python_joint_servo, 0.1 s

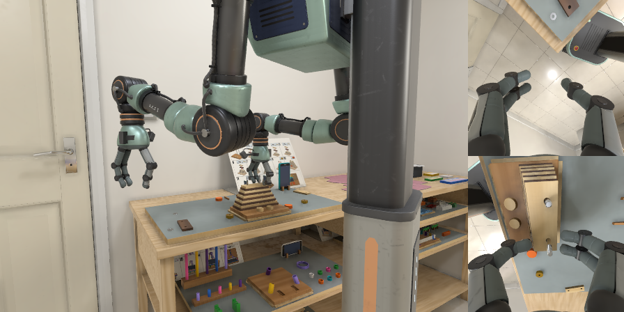R joints -12 8 113 7 -100 27, 349 -271 113, 1 -1 -100, 92 -40 1, 40, tips 0 -29 130, 12 28 131, -12 28 131. L joints 6 -9 107 -10 -114 13, 436 199 191, 0 0 -100, -96 -27 0, 48, tips 0 33 146, 12 -32 146, -12 -32 146. Torso joints 870. Base. Camera -208 596 326, 62 -78 -10, -79 -62 -2
right.servo_j([-0.218, 0.138, 1.967, 0.130, -1.738, 0.467])
right.gripper.move(0.040)
right.move_thumb(0.000, -0.029, 0.130)
right.move_index(0.012, 0.028, 0.131)
right.move_middle(-0.012, 0.028, 0.131)
left.servo_j([0.109, -0.154, 1.875, -0.170, -1.982, 0.219])
left.gripper.move(0.048)
left.move_thumb(0.000, 0.033, 0.146)
left.move_index(0.012, -0.032, 0.146)
left.move_middle(-0.012, -0.032, 0.146)
torso.move(0.870)
base.move(0.000, 0.000, 0.000)

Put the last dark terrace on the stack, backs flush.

right.servo_j([-0.200, 0.161, 2.048, 0.157, -1.833, 0.467])
right.move_thumb(0.000, -0.030, 0.130)
left.gripper.move(0.049)
left.move_thumb(0.000, 0.033, 0.145)
